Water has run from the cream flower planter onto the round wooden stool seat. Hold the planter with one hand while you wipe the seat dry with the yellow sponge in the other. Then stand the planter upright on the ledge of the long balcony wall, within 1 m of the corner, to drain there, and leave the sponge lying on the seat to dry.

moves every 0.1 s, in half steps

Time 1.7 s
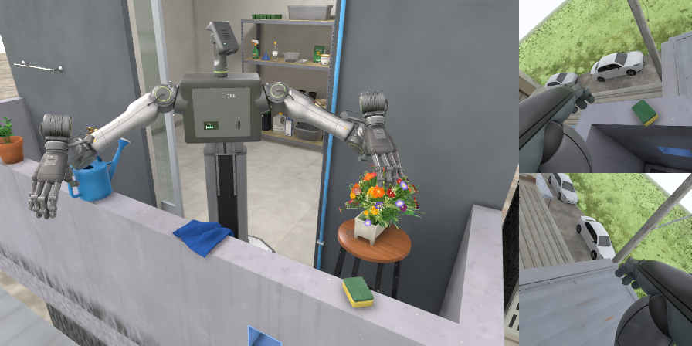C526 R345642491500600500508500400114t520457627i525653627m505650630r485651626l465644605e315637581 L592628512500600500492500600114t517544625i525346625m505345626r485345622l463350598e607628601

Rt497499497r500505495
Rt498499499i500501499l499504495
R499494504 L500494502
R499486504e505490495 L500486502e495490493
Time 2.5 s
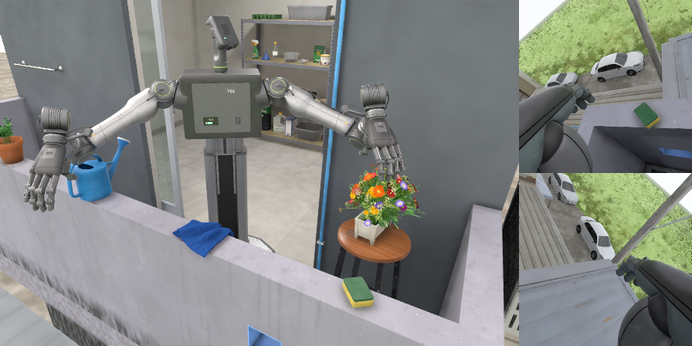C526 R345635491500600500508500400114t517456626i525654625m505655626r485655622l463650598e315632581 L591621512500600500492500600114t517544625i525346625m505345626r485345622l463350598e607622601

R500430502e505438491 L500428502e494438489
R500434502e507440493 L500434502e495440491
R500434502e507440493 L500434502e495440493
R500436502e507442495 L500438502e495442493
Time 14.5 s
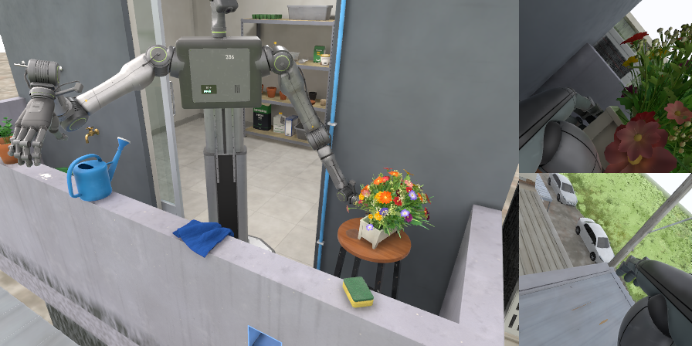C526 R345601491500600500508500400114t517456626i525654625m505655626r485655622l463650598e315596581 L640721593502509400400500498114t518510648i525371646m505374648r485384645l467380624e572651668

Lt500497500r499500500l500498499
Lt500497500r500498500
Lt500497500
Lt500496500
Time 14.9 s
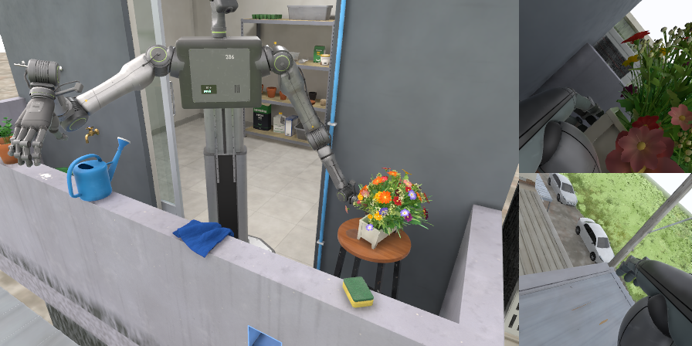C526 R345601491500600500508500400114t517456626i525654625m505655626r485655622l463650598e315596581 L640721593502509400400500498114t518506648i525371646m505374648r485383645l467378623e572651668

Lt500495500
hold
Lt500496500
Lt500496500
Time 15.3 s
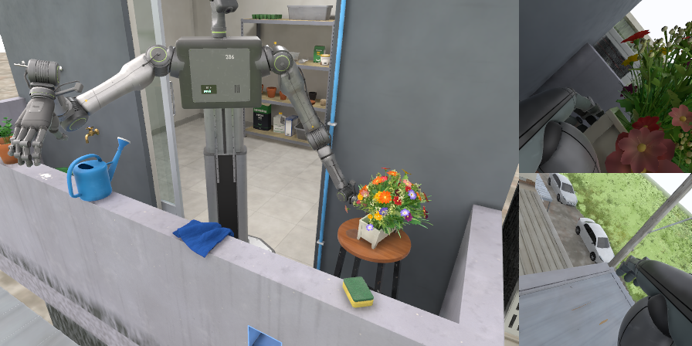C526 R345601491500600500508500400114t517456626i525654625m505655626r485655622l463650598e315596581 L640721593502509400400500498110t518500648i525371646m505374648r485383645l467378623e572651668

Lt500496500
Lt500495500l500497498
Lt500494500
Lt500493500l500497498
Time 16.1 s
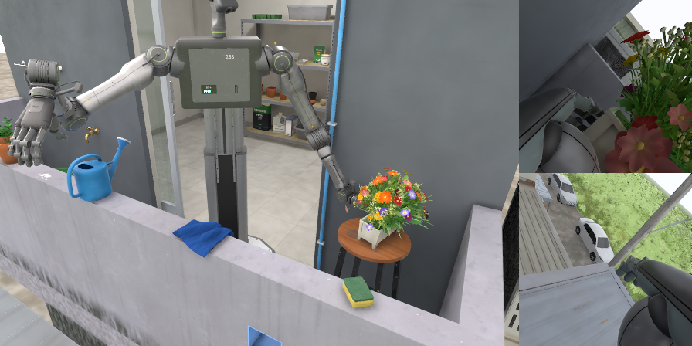C526 R345601491500600500508500400114t517456626i525654625m505655626r485655622l463650598e315596581 L640721593502509400400500498093t518483648i525371646m505374648r485383645l466374621e572651668

Lt500488500
Lt500488500
Lt500488498i500505501m500502500r500495500l500501500
Lr500496500
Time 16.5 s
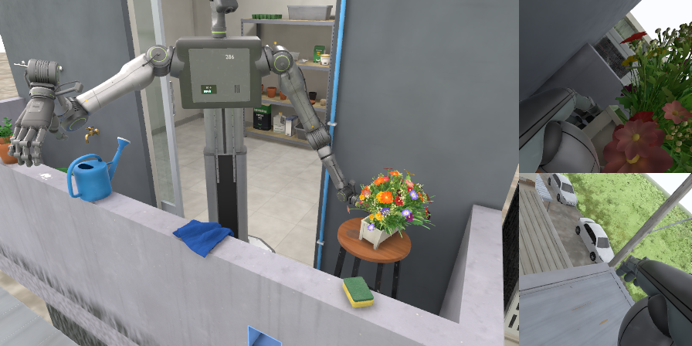C526 R345601491500600500508500400114t517456626i525654625m505655626r485655622l463650598e315596581 L640721593502509400400500498078t518470648i525373646m505375648r485380645l467375621e572651668

Lt501492498i500505502m500503501r500499500
Lt501496499i500504502m500503501l500499500
hold
Lr500501500
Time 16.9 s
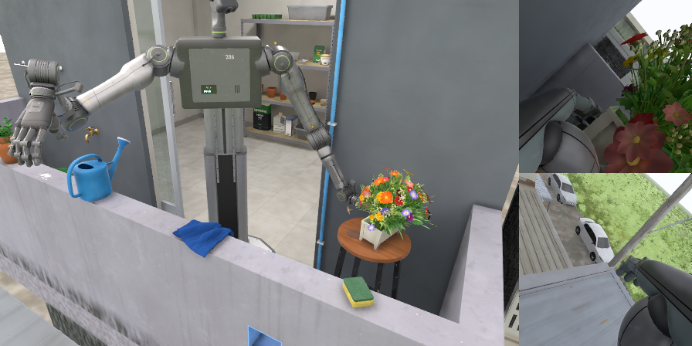C526 R345601491500600500508500400114t517456626i525654625m505655626r485655622l463650598e315596581 L640721593502509400400500498074t518468647i525375648m505376649r485380645l466374621e572651668

Li500502501l500502501
hold
hold
Lt500498500l500499499
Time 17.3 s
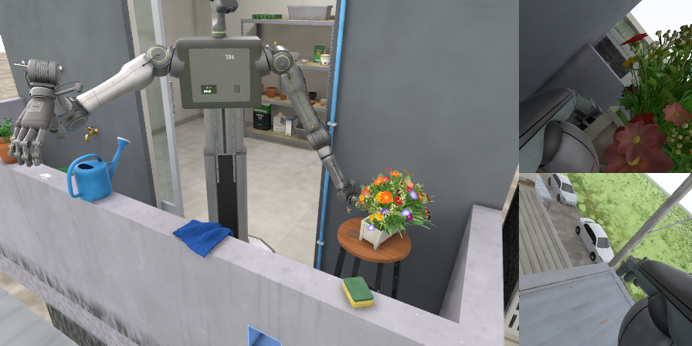C526 R345601491500600500508500400114t517456626i525654625m505655626r485655622l463650598e315596581 L640721593502509400400500498074t518467647i525375648m505377649r485380645l466376622e572651668

L500496502l500498499
Li500501500
hold
Ll500501501
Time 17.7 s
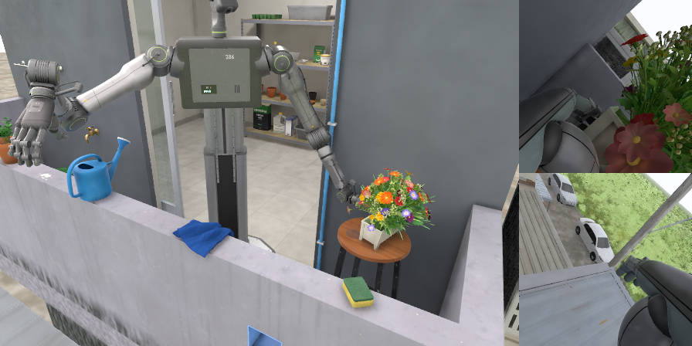C526 R345601491500600500508500400114t517456626i525654625m505655626r485655622l463650598e315596581 L640721593502509400400500498074t518467647i525375648m505377649r485380645l466374621e572651669

Ll500502501
hold
Ll500501501
L493498503500498500500l500502501
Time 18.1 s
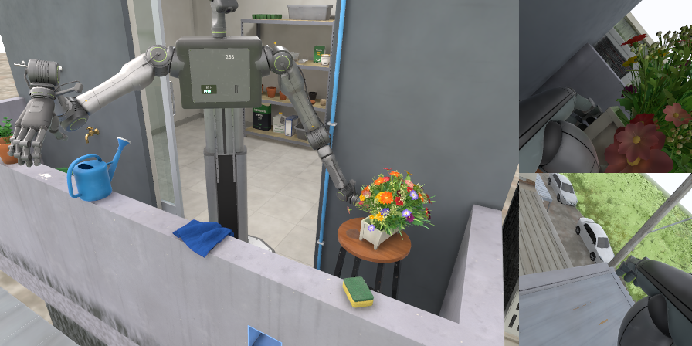C526 R345601491500600500508500400114t517456626i525654625m505655626r485655622l463650598e315596581 L640721593502509400400500498074t518467647i525375648m505377649r485380645l467378623e572651669

L485498506500490500500
L470498510500482500500l500498499
L458498512500474500500l500496498
L450498511500468500500t500497500i500502501
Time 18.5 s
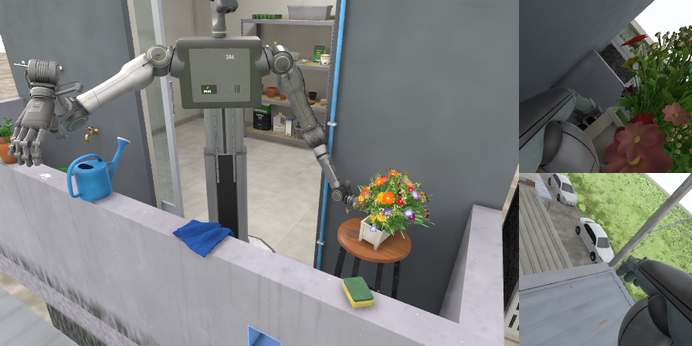C526 R345601491500600500508500400114t517456626i525654625m505655626r485655622l463650598e315596581 L636721595512509401401500488072t518467647i525376648m505377649r485380645l467376622e568652675

L444498510500466500500l500499500
L446498508500466500500l500501500
L453500505500472500500
L465500505500478500500l500498499
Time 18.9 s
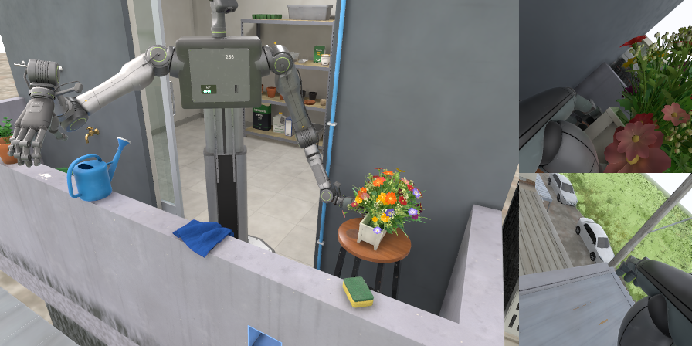C526 R345601491500600500508500400114t517456626i525654625m505655626r485655622l463650598e315596581 L629721596529509405404500471071t518465647i525376648m505377649r485380645l467377622e559655682

hold
Ll500498499
Ll500501501
Ll500502501
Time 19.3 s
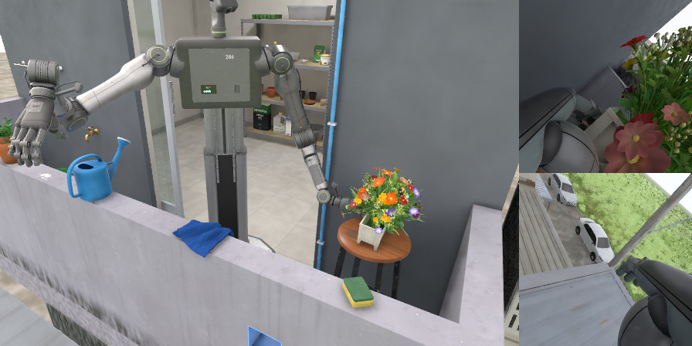C526 R345601491500600500508500400114t517456626i525654625m505655626r485655622l463650598e315596581 L628721596533509406406500467070t518465647i525376648m505377649r485380645l467376622e556656682

hold
hold
L492500499500494500500l500498499
L486500498498486500500
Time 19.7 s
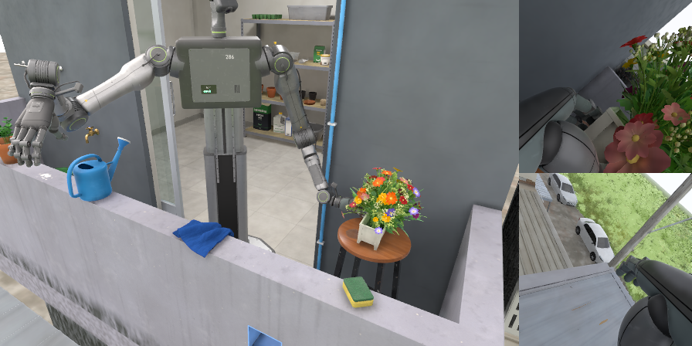C526 R345601491500600500508500400114t517456626i525654625m505655626r485655622l463650598e315596581 L627721596534509406406500466070t518465647i525376648m505377649r485380645l466375621e556656682

L474500496498476500500
L468500495498470500500l500501501
L462500494500466498500t501498499i500502501m500501500r500501500l500502501
L459502492500464498500t501498499i500502501m500502500
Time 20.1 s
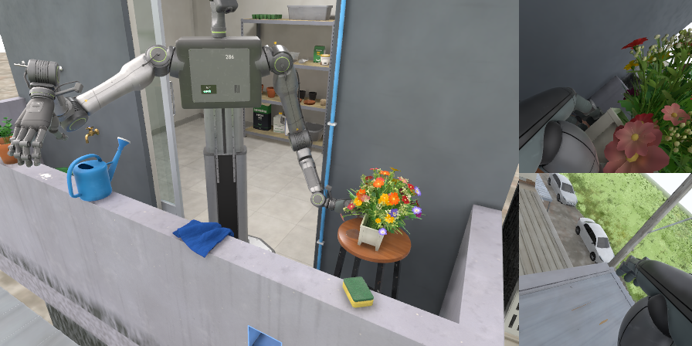C526 R345601491500600500508500400114t517456626i525654625m505655626r485655622l463650598e315596581 L623721595548508413412501452068t518464647i525378649m505378649r485381645l467377622e551658679

L459502490498462498500t501497499i500503501r500502500l500499500
L459504488498462498500t500497500
L462504484499462496500t500497499i500502500m500501500
L464504484499462494500t500496499i500502500m500502500l500501501
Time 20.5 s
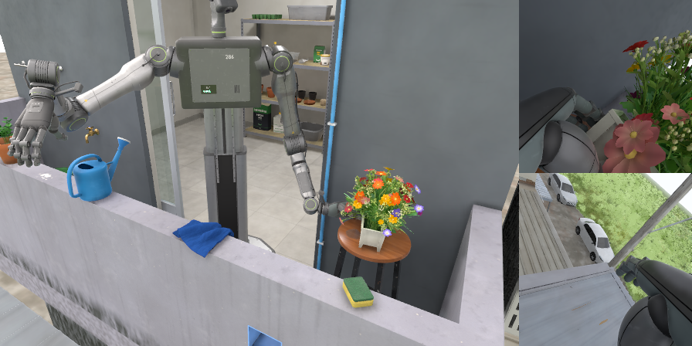C526 R345601491500600500508500400114t517456626i525654625m505655626r485655622l463650598e315596581 L617721594565507424424502435062t518460646i525381650m505380649r485382644l467377622e543661671

L463504480499462494500t500495499i500503501r500502500l500501501
L465504479499462494500t500495499m500502500
L472504484499472496500t501495499i500503501m500502500
L485502490t500499500i500501500l500501501
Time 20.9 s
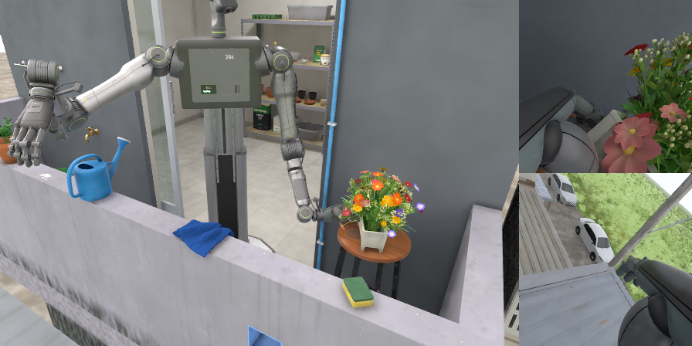C526 R345601491500600500508500400114t517456626i525654625m505655626r485655622l463650598e315596581 L613722591578504437437504422054t519455645i525385651m505382649r485384644l467379624e539662656

L494500497498492498500t500501501l500501501
Lt500501500i499500500m500501500r500501500
Lt500498499i500501500m500501500l499500500
Lt501497499i500502501m500502501l500501501
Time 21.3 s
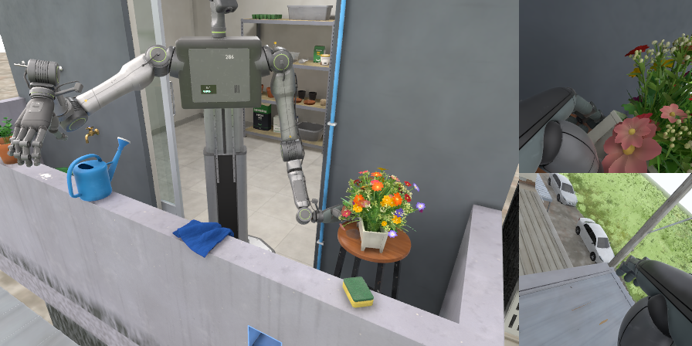C526 R345601491500600500508500400114t517456626i525654625m505655626r485655622l463650598e315596581 L612722591579503439439504421053t519455645i524385651m505383649r485385644l467382625e538662653

Lt501496499i500502500m500502500l500502501
Lt501496499i500502501l500501501
Lt500496499i500502501m500501500l500499500
Lr500501500
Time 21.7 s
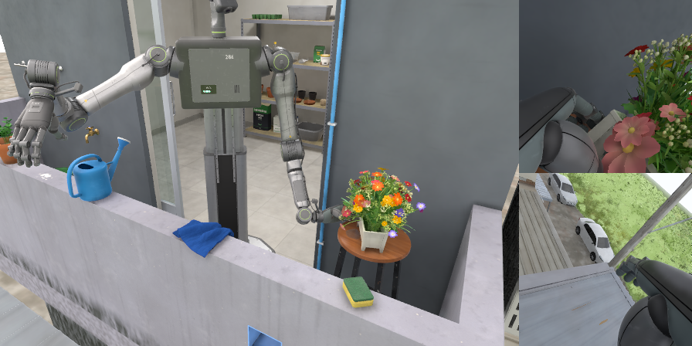C526 R345601491500600500508500400114t517456626i525654625m505655626r485655622l463650598e315596581 L612722591579503439439504421047t519451644i525386651m505385649r485385644l467383625e538662653

Lt499517505i500494498m500493498r500493498l500493496
Lt500554504i500478490m500484493r500482494l499483489
Lt500576493i500472486m500472487r500476490l499480486
Lt503568485i501475485m500478489l500486489
